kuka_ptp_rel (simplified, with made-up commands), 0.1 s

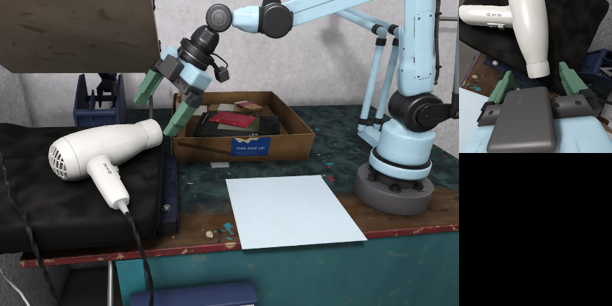R joints 8 15 110 7 56 -53, 519 -52 192, 57 2 -82, 56 -74 37, 94. Camera 477 579 421, -15 -88 -45, -99 15 3

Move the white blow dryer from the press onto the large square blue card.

PTP_REL {A1 0.12, A2 0.07, A3 0.00, A4 0.08, A5 0.02, A6 -0.14}
